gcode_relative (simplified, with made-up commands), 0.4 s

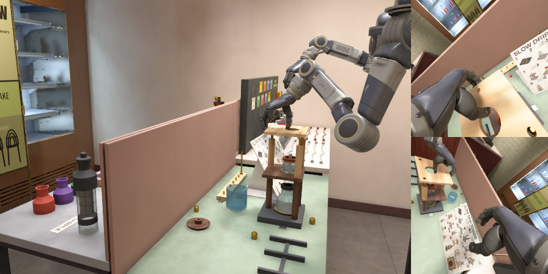R 418 -298 474, 0 0 -100, 76 65 0, 51, tips 16 13 125, 24 79 125, 7 80 125, -10 40 66, -22 39 59. L 442 60 343, -2 0 -100, -100 0 2, 58, tips 15 -10 124, 24 -83 125, 6 -83 125, -10 -43 56, -22 -42 51. Base. Camera 263 1254 559, 35 -91 -21, -93 -36 1

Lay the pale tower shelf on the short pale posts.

T2 G91 G1 X-0.2 Y-0.4 Z-13.1 A0.0 B0.0 C0.0 S43.8
